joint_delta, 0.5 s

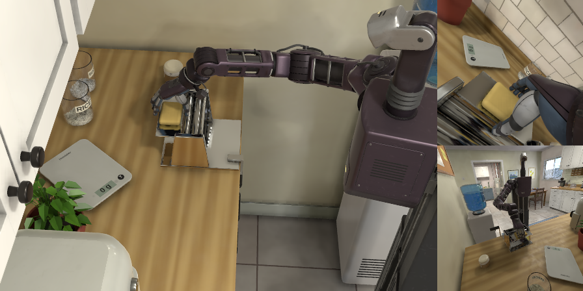R joints 51 39 -45 78 49 -63 14, 617 -221 125, 0 0 -100, 98 21 0, 73, tips 12 -3 104, 17 85 105, 3 82 105, -11 82 102, -23 81 89. Torso joints 828. Camera 172 954 1335, 17 -66 -73, -96 -27 2

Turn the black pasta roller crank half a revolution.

R517512508524511470505485t500510500i500489500m500491500r500491500l500493502
